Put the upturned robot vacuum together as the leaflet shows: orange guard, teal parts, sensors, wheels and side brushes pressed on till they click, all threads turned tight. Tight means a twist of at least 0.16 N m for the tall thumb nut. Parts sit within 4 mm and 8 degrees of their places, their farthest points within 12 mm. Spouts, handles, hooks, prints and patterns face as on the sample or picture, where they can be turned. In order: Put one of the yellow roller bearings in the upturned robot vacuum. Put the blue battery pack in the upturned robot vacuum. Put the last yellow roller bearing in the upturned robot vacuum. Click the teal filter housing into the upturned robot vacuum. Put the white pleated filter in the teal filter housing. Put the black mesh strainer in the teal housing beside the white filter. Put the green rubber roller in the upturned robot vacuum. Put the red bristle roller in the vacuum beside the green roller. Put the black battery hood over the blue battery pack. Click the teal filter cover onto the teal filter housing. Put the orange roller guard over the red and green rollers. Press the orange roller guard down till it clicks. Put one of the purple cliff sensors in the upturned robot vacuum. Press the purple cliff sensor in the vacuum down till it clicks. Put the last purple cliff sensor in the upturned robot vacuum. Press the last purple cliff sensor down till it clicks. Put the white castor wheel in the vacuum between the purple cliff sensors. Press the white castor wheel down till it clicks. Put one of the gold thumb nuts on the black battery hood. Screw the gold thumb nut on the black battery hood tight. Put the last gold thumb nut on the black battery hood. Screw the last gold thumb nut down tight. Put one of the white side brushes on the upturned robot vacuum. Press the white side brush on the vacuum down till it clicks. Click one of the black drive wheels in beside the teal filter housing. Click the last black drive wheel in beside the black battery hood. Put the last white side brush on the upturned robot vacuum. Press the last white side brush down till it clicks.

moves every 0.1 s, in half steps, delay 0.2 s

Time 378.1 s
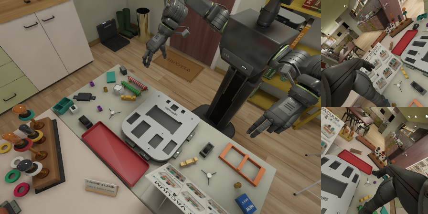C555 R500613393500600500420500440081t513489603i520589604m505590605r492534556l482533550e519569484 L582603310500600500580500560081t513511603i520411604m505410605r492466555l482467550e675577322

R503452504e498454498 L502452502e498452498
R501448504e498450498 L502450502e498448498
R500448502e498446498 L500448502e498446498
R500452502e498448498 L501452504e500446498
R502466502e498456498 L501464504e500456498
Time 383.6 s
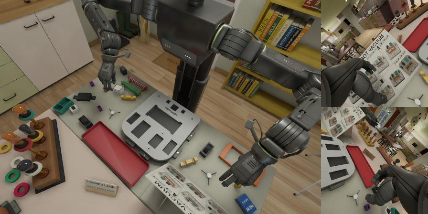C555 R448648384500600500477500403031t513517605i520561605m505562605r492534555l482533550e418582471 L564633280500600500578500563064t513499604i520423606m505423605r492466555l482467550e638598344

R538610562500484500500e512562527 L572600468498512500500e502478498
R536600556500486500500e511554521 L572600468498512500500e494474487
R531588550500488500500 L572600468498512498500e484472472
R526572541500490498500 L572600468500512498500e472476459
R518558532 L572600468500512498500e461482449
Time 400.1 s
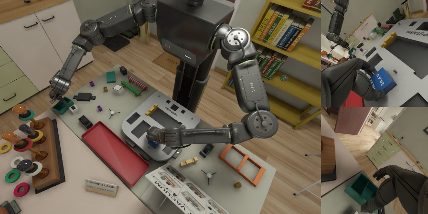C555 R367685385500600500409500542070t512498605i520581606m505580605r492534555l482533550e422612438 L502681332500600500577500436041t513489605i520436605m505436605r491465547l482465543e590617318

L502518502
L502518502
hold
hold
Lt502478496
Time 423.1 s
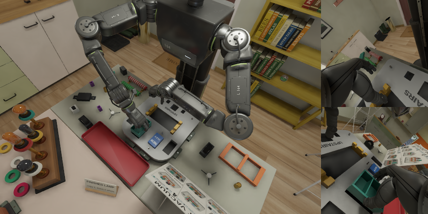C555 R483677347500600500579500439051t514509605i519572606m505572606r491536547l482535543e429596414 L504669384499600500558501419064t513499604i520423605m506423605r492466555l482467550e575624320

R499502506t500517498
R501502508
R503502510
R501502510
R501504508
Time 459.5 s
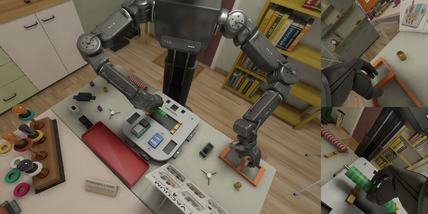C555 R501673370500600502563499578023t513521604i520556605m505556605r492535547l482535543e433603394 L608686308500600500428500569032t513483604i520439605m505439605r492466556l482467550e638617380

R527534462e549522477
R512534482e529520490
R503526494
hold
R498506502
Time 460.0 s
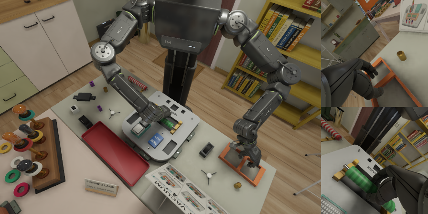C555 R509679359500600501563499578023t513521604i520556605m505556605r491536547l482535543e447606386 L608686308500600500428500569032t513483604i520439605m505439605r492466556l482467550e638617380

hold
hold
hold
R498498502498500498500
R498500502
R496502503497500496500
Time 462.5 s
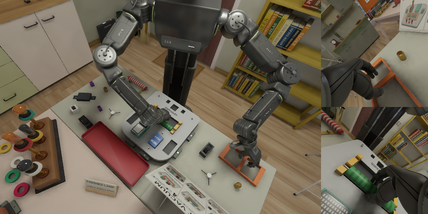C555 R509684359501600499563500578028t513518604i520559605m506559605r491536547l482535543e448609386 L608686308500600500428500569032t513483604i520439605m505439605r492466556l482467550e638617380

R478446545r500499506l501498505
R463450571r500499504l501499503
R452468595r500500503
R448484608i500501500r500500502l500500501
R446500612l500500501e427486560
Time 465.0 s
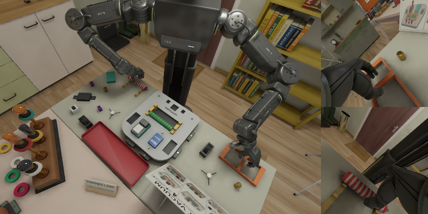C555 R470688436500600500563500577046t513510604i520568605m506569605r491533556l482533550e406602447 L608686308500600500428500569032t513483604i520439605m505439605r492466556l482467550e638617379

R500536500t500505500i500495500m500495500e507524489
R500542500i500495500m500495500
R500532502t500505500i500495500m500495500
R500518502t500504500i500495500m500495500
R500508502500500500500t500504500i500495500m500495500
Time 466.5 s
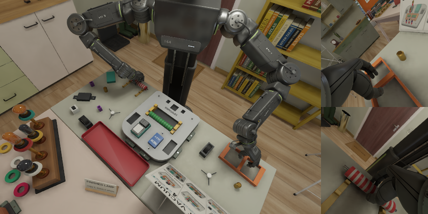C555 R471694436500600500563500577023t513520604i520556605m505556605r491533554l482533549e407606444 L608686308500600500428500569032t513483604i520439605m505439605r492466556l482467550e638617379

R531432458r500500498
R546428433r500500498l500500498
R559432412
R568440400t501517495i499492498m499491497r500500498l500500498e527502385
R573456394e539498370
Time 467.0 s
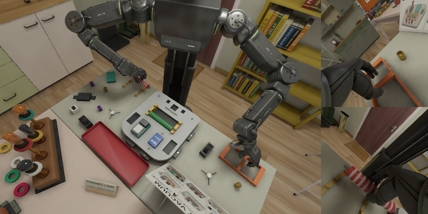C555 R476681427500600500563500577023t513520604i520555605m506555605r492533551l482534546e407603442 L608686308500600500428500569032t513483604i520439605m505439605r492466556l482467550e638617379

R576472391e551500368
R578484389r500501498l500501499e563508377
R578492387e570512388
R578496385e577514397
R578498385e582514404
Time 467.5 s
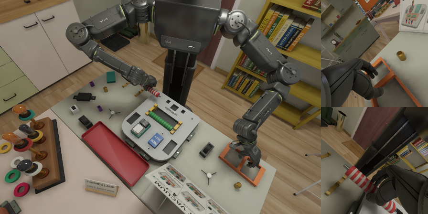C555 R492673404500600501563500578023t513520604i520556605m505555606r492534549l482534544e416604415 L608686308500600500428500569032t513483604i520439605m505439605r492466556l482467550e638617379

R576500387e586514414
R575502391e589516424
R566508403e584514436
R556518418
R539528440
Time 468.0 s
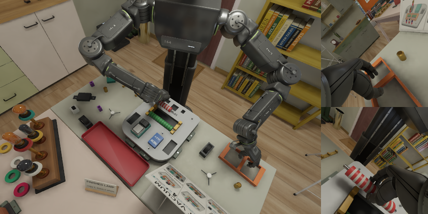C555 R509673379500600501563499578023t513520604i520556605m505555606r492534548l482535544e434607395 L608686308500600500428500569032t513483604i520439605m505439605r492466556l482467550e638617380

R525536460
R512534480
R503526494
R498514500
hold
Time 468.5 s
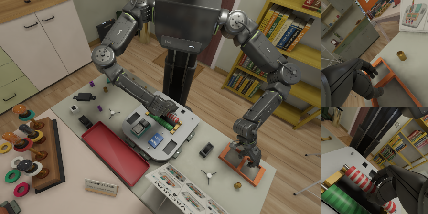C555 R516679368500600501563499577023t513520604i520556605m505555606r492534548l482535544e446611388 L608686308500600500428500569032t513483604i520439605m505439605r492466556l482467550e638617380

Rt500517496r500501499l500501499
R498500502
hold
hold
R496500503500498498500
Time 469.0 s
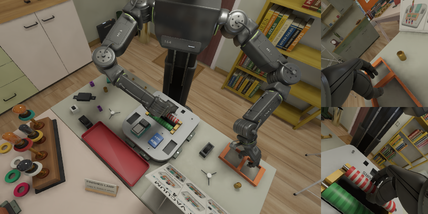C555 R516680368500600500563500577023t512520604i520555605m505555606r492535547l482536543e447612388 L608686308500600500428500569032t513483604i520439605m505439605r492466556l482467550e638617380

R497502504r500501500
R497504504498498498500
R498508502
R498510502
R498512502
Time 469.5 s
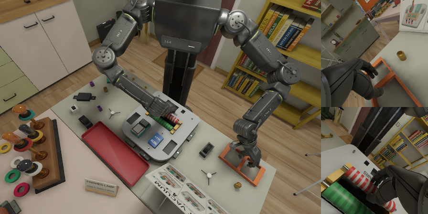C555 R516681368501600500563500578023t512520605i520555605m505555606r492536547l482536543e447613388 L608686308500600500428500569032t513483604i520439605m505439605r492466556l482467550e638617380

R498512502
R498514502
R498514502
R498510502
hold
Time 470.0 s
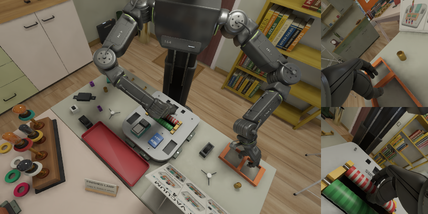C555 R516684368501600499562500578023t512520605i520555605m505555606r492536547l482536543e447614388 L608686308500600500428500569032t513483604i520439605m505439605r492466556l482467550e638617380

hold
Rt501512497i499494498m500493497
Rt500504499i500498499m500498499
R498498502t500499500i500501500m500501500
Rt500499500i500502500m500502500
R499492504t500498500i500502500m500502500
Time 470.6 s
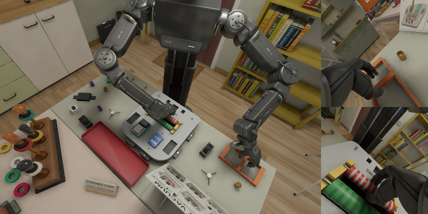C555 R516685368501600499563500578023t512520605i520556605m505555606r492536547l482536543e448615389 L608686308500600500428500569032t513483604i520439605m505439605r492466556l482467550e638617380

R499484504t500498500i500502500m500502500
R498472502t500496500i500503500m500503500
R498462502t500498500i500503500m500504500r500499502l500499501e493478495
R500462502t501500500r500499503l500498504e493476495
R500466502t500501500l501497504
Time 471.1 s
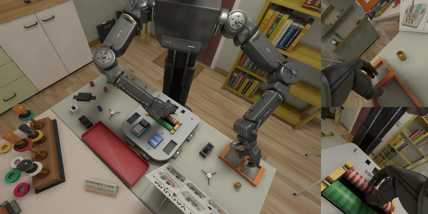C555 R516682368501600499562500578031t512516605i520559605m505559606r492536547l482536543e447614388 L608686308500600500428500569032t513483604i520439605m505439605r492466556l482467550e638617380

R498478502i500501500r500499505l501499504
R498488502t500501500l500500503
Rr500499504l500500503
hold
Rr500500502
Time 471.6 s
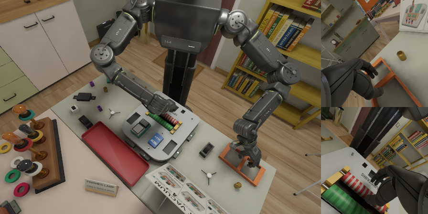C555 R516677368501600499562500578033t512516605i520561605m505562606r492534553l482533548e445610388 L608686308500600500428500569032t513483604i520439605m505439605r492466556l482467550e638617380

R498498502t500498500i500503500m500502500
R496490503t500492500i500508500m500508500
R491482505500504500500t500487500i500513500m500513500
R469476512500516500500t500483500i500517500m500517499
R446478519500530500500t500487500
R413486528500548500500e402478567
R392496534500560500500
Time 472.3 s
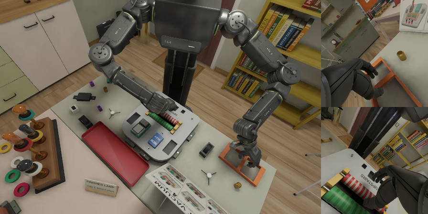C555 R514674368501600499565500576056t512505605i520574605m505574606r492534556l482533550e443609389 L608686308500600500428500569032t513483604i520439605m505439605r492466556l482467550e638617380

R380502538502568500500
R378506538502570500500
R378510538502570500500
R378512538500570500500e425476633
R378514538500568500500
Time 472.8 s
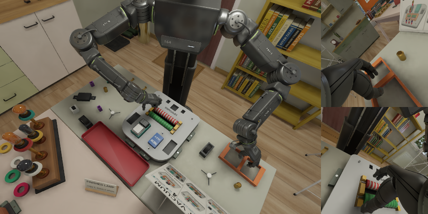C555 R492673375501600499591500542071t512497605i520581605m505581605r492534556l482533550e420605409 L608686308500600500428500569032t513483604i520439605m505439605r492466556l482467550e638617380

R376514538500568500500
R376514538502568500500
R378514538502570500500
R378514538500570502500
R378516538500570502500
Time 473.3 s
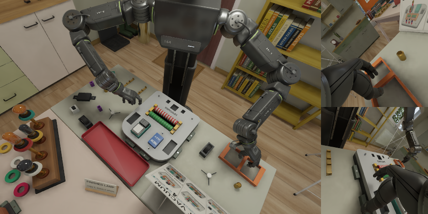C555 R466676382501600499600499491071t512497605i520581605m505581605r492534556l482533550e407600438 L608686308500600500428500569032t513483604i520439605m505439605r492466556l482467550e638617380

R378516538500568502500
R378514538500568500500
R378514538500568500500
R378514538500570500500
R378516538500570502500
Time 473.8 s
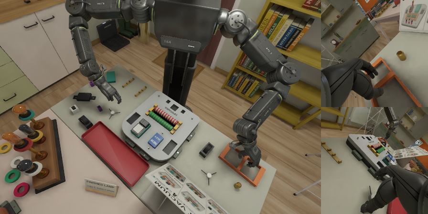C555 R439680390500600499582499442071t512497605i520581605m505581605r492534556l482533550e405594461 L608686308500600500428500569032t513483604i520439605m505439605r492466556l482467550e638617379

R378516538500570502500
R380518538500568502500
R382520538500568500500
R390520535500562500500
R401520531500556502500
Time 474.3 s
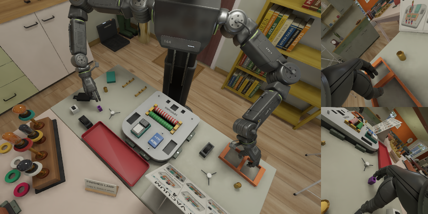C555 R413683398500600499542499409071t512497605i520581605m505581605r492534556l482533550e407589472 L608686308500600500428500569032t513483604i520439605m505439605r492466556l482467550e638617379

R423522524500544502500
R444524517500532502500
R469522510500518502500
R487518506
R498512502
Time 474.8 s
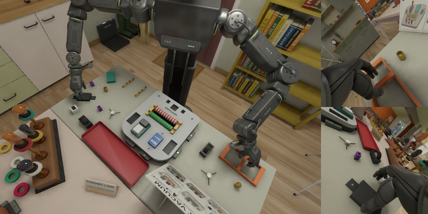C555 R392688404500600499504499400071t512497605i520581605m505581605r492534556l482533550e408590474 L607686308500600500428500569032t513483604i520439605m505439605r492466556l482467550e638617379

R502506502500500500500
hold
hold
hold
hold
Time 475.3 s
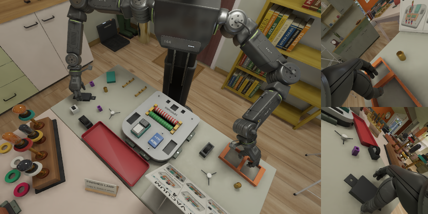C555 R391691404500600500500500400071t512497605i520581605m505581605r492534556l482533550e407591472 L608686308500600500428500569032t513483604i520439605m505439605r492466556l482467550e638617379

hold
R504498499
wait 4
R501500496 L504500503 B500500498
R504500487500498500500 L511500505500498500500 B499500495
R505500479 L517500506500496500500 B498501492
R508498471500494500500 L525498509500494500500 B497501489
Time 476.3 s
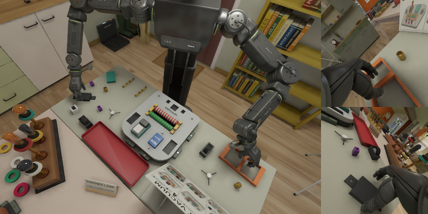C555 R391691404500600500500500400071t512497605i520581605m505581605r492534556l482533550e407591472 L607686308500600500428500569032t513483604i520439605m505439605r492466556l482467550e638617379

R509498461500494500500 L532498510500494500500 B496501486
R510498452500492500500 L538498511500492500500 B495501483
R511500444500492500500 L540498513500490500500 B495502481
R512498440500490500500 L544498514500490500500 B494502479
R515498433498490500500 L548500516500490500500 B494502478
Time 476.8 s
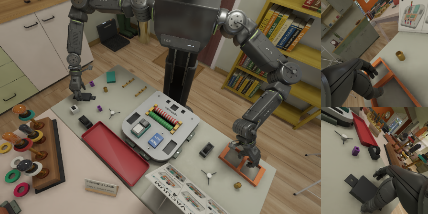C555 R391691405500600500499500400071t512497605i520581605m505581605r492534556l482533550e408593475 L607686308500600501428500570032t513483604i520439605m505439605r492466556l482467550e638615378

R515498431498488500500e489512445 L551500518500490500500 B494501477
R515498431498488500500e490510443 L551498518500488500500 B494501477
R513498432500488502500 L548500516500488500500 B494502477
R513498434500490500500 L548498516500488500500 B494502478
R514498438500490500500 L546500514500490500500 B494502479
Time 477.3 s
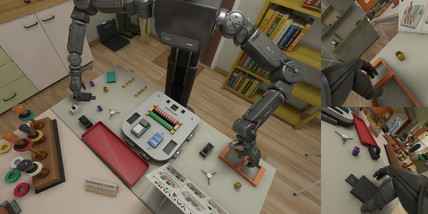C555 R391691405500600499500499400071t512497605i520581605m505581605r492534556l482533550e409596478 L607686308500600500428500570032t513483604i520439605m505439605r492466556l482467550e637612377

R513498444500492500500 L544500514500490500500 B495501481
R510498450500492500500 L536498513500492500500 B496501483
R508498457500494502500 L532498510500494500500 B497501486
R508500467500494500500 L523498507500496500500 B497501489
R507498477 L519500506500496500500 B498501493
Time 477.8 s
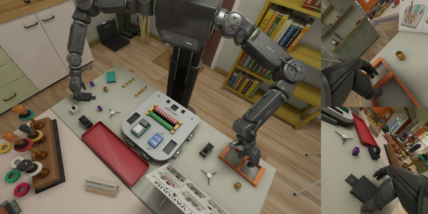C555 R391691405500600500499500400071t512497605i520581605m505581605r492534556l482533550e411598479 L607686308500600500428500569032t513483604i520439605m505439605r492466556l482467550e637609375

R504498487 L513498504 B499500496
hold
hold
hold
hold
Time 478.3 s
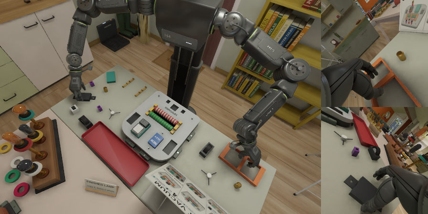C555 R391691404500600500500500400071t512497605i520581605m505581605r492534556l482533550e411599479 L608686308500600500428500569032t513483604i520439605m505439605r492466556l482467550e637607374

hold
R501512504t500504500i500494500m500494501
R499526506
R499532506
R499526504t500503500i500494500m500495500
